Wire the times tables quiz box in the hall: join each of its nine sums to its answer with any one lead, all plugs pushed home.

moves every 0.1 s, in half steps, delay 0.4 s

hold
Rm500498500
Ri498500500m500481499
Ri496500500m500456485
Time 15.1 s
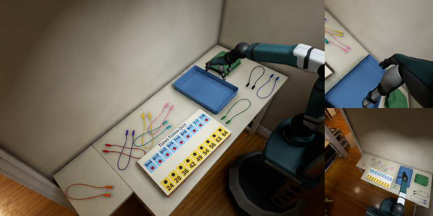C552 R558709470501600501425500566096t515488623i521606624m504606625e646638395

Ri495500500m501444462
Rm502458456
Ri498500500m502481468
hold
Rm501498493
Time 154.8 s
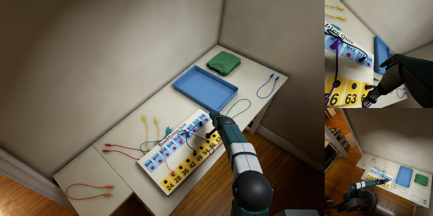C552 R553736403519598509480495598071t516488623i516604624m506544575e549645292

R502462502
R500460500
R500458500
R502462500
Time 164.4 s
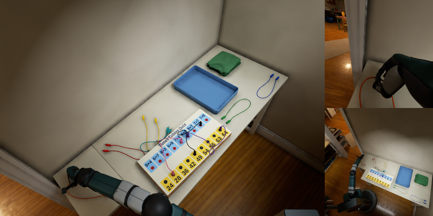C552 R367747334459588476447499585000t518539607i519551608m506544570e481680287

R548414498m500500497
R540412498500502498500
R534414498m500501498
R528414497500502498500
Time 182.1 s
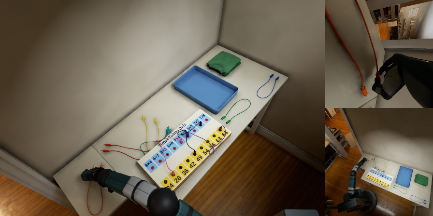C552 R386761353487574566402500480001t517535607i519558608m506544565e486674290

R524472497479522513500
R534462496471530521500
R540456496465536524500
R544456496463538524500
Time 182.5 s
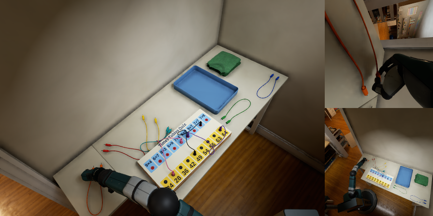C552 R387760353487576564402497483001t517535607i519558607m506545563e487673289

R546456496463538526500
R544456496463538526500
R544456498463536526500
R546458498463536526500
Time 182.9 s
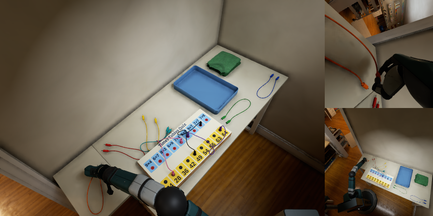C552 R395752351487587548402480508001t517535607i519558607m506545563e493665288

R550458502463538528500
R556460509465538528500
R571466513469538527500t501509495
R587472516471538525500
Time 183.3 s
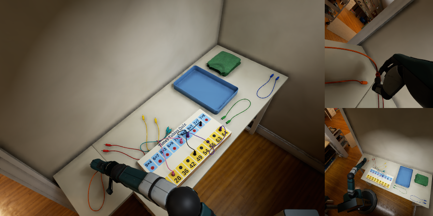C552 R404743349478594527415468542001t517535607i519558607m506545563e502656285

R597476519473538523500
R605482519475538523500t501511494i502490495
R609484521475540523500t501513492i502488493
R609488521477538523500t501514491i502487492
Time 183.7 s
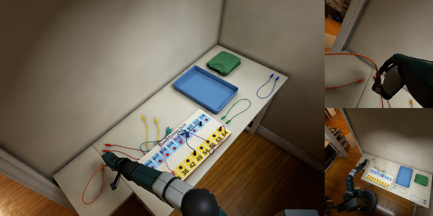C552 R417735350463592512439466572002t517535607i519558607m506545563e513649281

R609492519479538525500t502516490i503485491
R607496519479540525500t503518489i503484490
R603506519479540527500
R595520519481540529500t504516491i502483489
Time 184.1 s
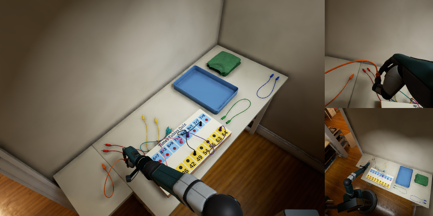C552 R439730354449586507469474591002t517535607i518558608m506545563e526642275

R579540514480538531500t505517490
R562556511481532529500
R538556508487522519500
R518544505494510510500t504515491i503485489
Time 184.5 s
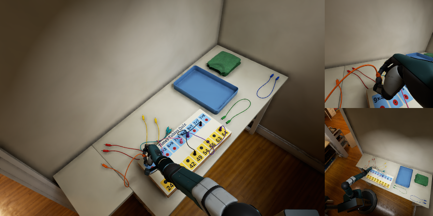C552 R461730357434574512502486599001t515536606i518559608m506545563e536639269

R506524504t504511494i502488492m500501499
Rt503507497i501492495
Rt503507496
R502500500
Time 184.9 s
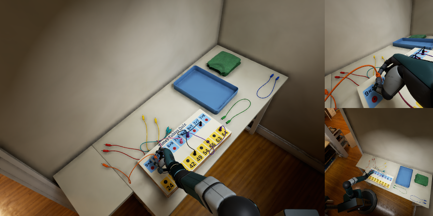C552 R471740358425563519524500597000t515536606i519558608m506545563e535640273

hold
R500500500500500500500
hold
hold
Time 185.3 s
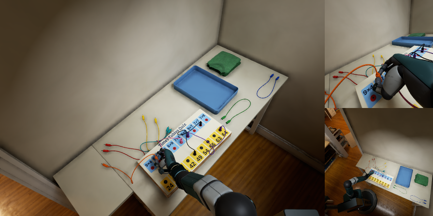C552 R472742359424563519524500597002t516535606i518558608m506546562e534641276

hold
hold
hold
hold
